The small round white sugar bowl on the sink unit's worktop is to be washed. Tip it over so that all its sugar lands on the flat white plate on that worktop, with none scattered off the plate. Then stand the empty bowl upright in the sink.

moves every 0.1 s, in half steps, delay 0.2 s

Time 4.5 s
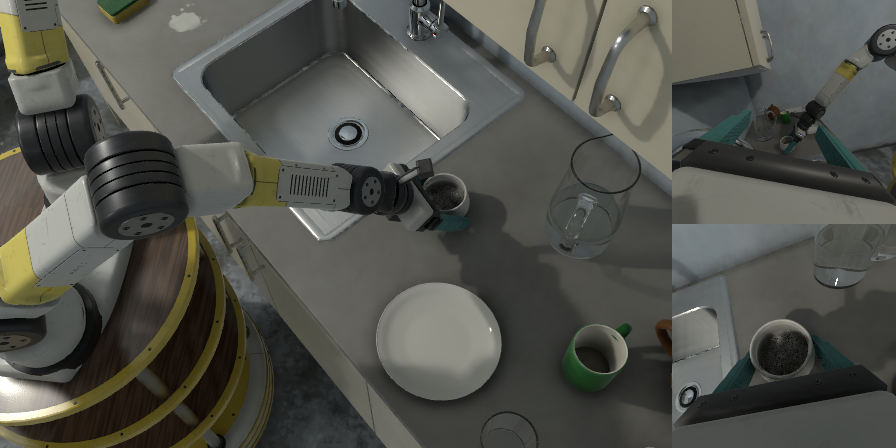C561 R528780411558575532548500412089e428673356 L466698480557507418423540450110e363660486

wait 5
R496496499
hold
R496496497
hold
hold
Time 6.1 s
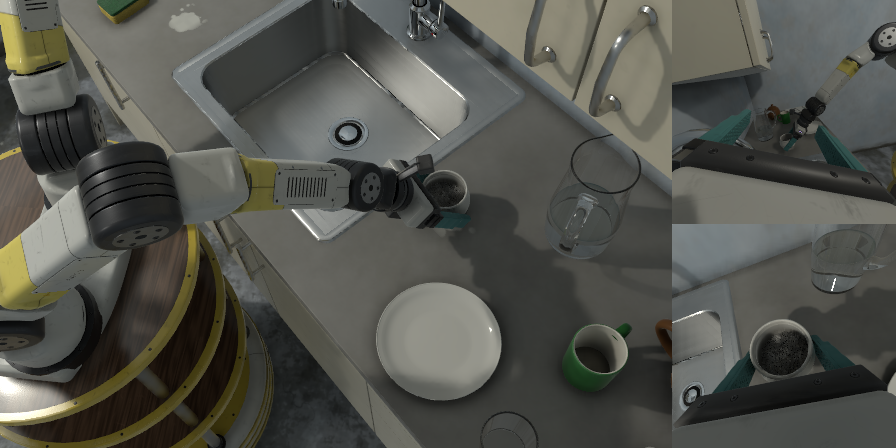C561 R527773408559575531546500411089e424669349 L466698480557507418423540450110e363660486

R501468395485514494500
R501482387479508493500e471476504
R499490387477502494500e480484499
R499498387474498496500e488492488
R499500387470494496500e493496481
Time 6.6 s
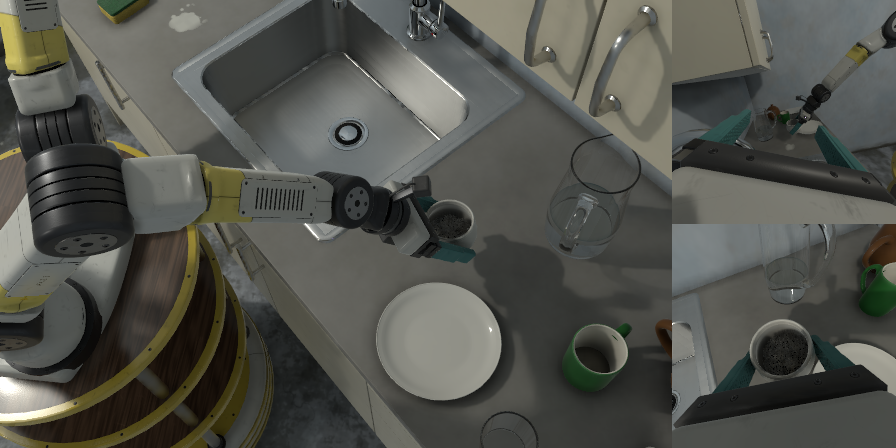C561 R528763377565575513536484408089e415661346 L466698480557507418423540450110e363660486

R498502389470488496500e497500469
R498502389470482498500e498502459
R498504393470478500500e500508447
R499504401472478500500e499510439
R498502421476480498500e500512445
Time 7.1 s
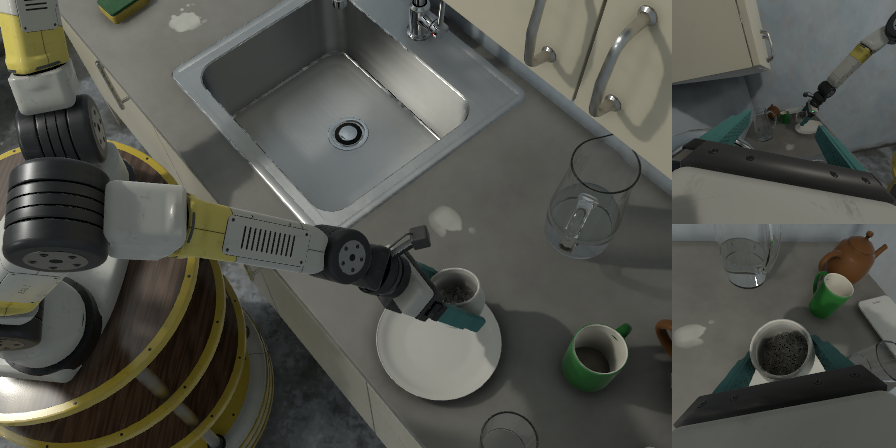C561 R528764349567575501545461420089e413660336 L466698480557507418423540450110e363660486

R498500447484484500500e500510460
R498498473492492499500e501506478
Re503504492
hold
hold
